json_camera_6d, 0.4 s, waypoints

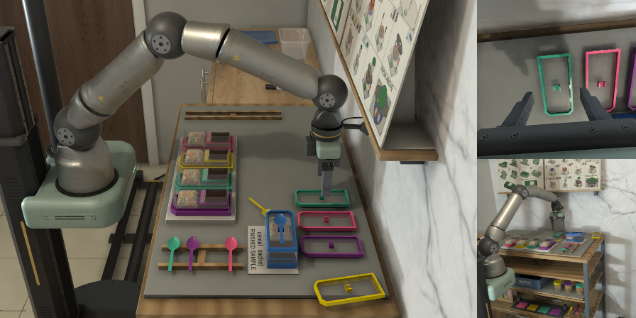R 197 51 1291, 3 85 53, -1 53 -85, 73. Base. Camera 799, 0 -85 -53
{"arm": {"position": [0.197, 0.051, 1.291], "rotation": [0.999, -0.020, -0.025, -0.010, 0.531, -0.847], "gripper": 0.073}, "base": [0.000, 0.000, 0.000]}

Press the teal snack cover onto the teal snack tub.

{"arm": {"position": [0.196, 0.065, 1.300], "rotation": [1.000, -0.009, -0.012, -0.006, 0.531, -0.848], "gripper": 0.073}, "base": [0.000, 0.000, 0.000]}
